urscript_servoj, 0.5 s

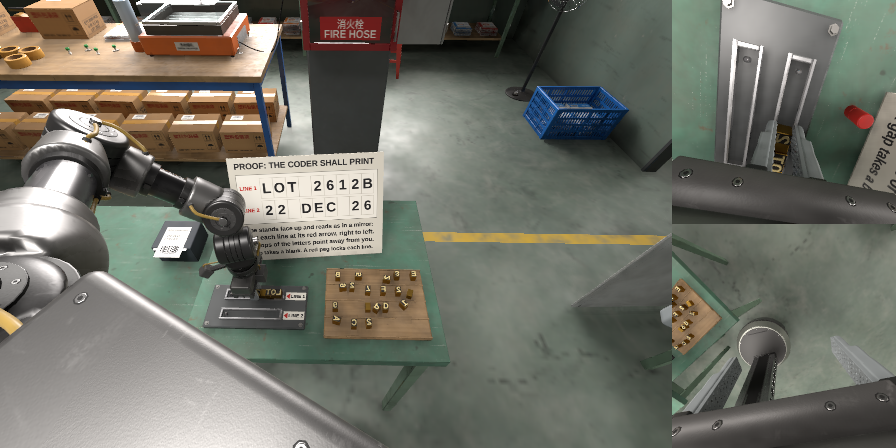R joints -35 145 34 124 -53 27 165, 440 -317 396, 0 0 -100, 0 -100 0, 110. L joints 73 59 -122 113 -49 -24 74, 344 397 28, 0 0 -100, 90 45 0, 19. Torso joints 912. Base. Head 28 50. Camera 118 36 743, 57 30 -77, 47 -88 0
servoj([-0.6025, 2.5275, 0.5935, 2.1571, -0.9182, 0.4645, 2.8851]) # right
rq_move(0) # right
servoj([1.2804, 1.0240, -2.1219, 1.9687, -0.8614, -0.4265, 1.2926]) # left
rq_move(211) # left
set_torso([0.912])
set_base([0.000, 0.000, 0.0000])
set_head([0.4870, 0.8713])

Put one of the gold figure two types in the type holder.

servoj([1.2778, 1.0216, -2.1206, 1.9664, -0.8584, -0.4265, 1.2925]) # left
rq_move(176) # left
set_base([0.000, 0.000, -0.0005])
set_head([0.4853, 0.8715])
